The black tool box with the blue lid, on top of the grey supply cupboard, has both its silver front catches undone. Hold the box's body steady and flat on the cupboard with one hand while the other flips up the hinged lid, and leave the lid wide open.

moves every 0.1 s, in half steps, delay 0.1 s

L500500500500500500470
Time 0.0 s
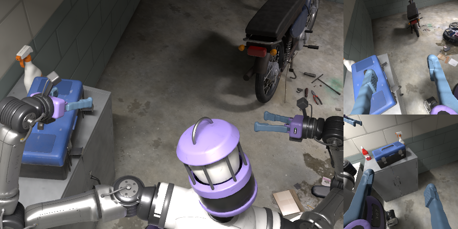C551 R589703411416537539553541574100e678750381 L447688410538553576592487463100e412728332

L504506514499504496500
L512516537498512490500
L522526559499520484500
L527530579503524479500
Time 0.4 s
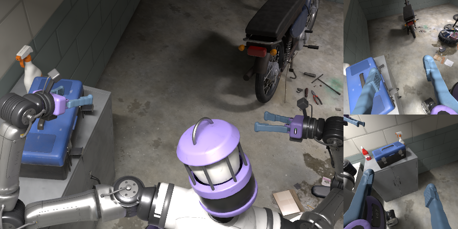C551 R589702411416537540553541574100e678750381 L449690416545551573589482457074e411729334

L530532584506526477500
L532532586510526476500
L532530586514522475500
L532528588516518473500
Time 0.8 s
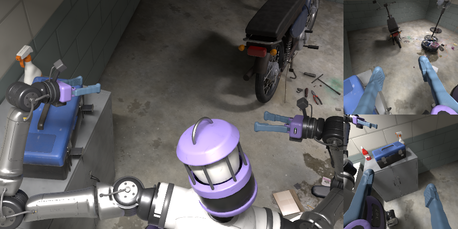C551 R589703411416537540553541574100e678750381 L455697434567537564574470440070e409734344

L532528590520514473500
L533528592524508474500
L535528592527500476500
L535526592527492476500
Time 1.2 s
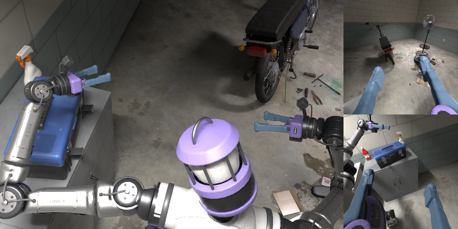C551 R589703411416537540553541574100e678750381 L464704457578509562561468428070e408737354

L532524586525484478500
L529520578522476482500
L527518569516468487500
L524516559513466490500
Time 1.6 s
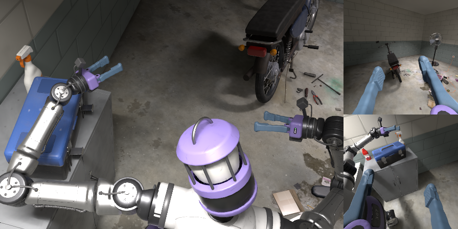C551 R589703411416537540553541574100e678750381 L470708473569490571566470431070e408737360

L517512546509468493500
L514508536505470495500
L513508528506472497500
L513506528506472497500
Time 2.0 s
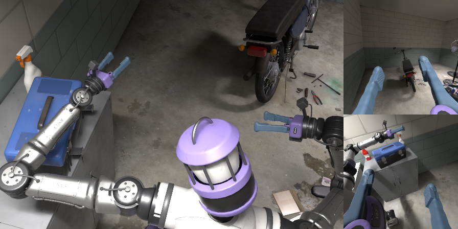C551 R589703411416537540553541574100e678750381 L474711483550483585579470447070e408735366

L513506532503468495500
L514510534499466496500
L511512533498464498500
L511510531498462500500
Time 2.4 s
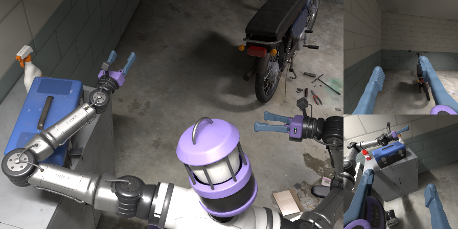C551 R589703411416537540553541574100e678750381 L476713490528480594589469467070e410732375

L510508527498462498500
L510508525498462498500
L508508525498462500500
L508510523496462499500
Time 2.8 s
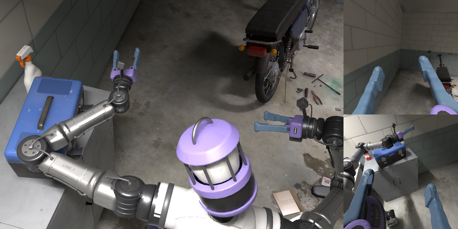C551 R589703411416537540553541574100e678750381 L479715497497482598595468497070e417739395

L507510521494462499500
L505510517494462499500
L504512515494464499500
L502514514494464501500
